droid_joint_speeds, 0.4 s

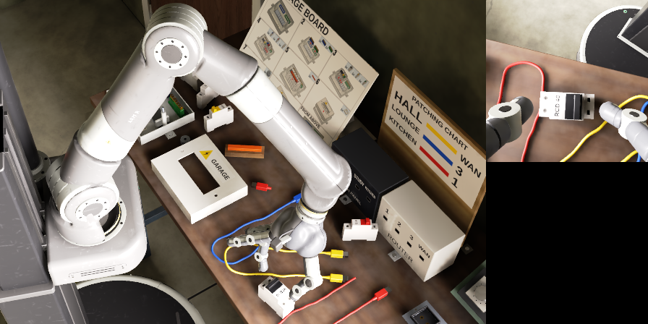R joints -14 29 -33 115 -22 67 -155, 430 -175 111, -36 -22 -91, -53 85 0, 70, tips 0 -48 175, 30 124 158, 0 45 178, -30 125 157. Torso joints 717. Camera 188 -936 1521, 13 60 -79, 98 -20 0

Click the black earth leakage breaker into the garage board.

[0.05, 0.15, 0.06, 0.04, 0.10, -0.21, 0.10, 0.68, 0.000, 0.031, 0.000, 0.000, 0.000, 0.000, 0.000, -0.031, 0.000, 0.000, 0.000, 0.000, 0.000]
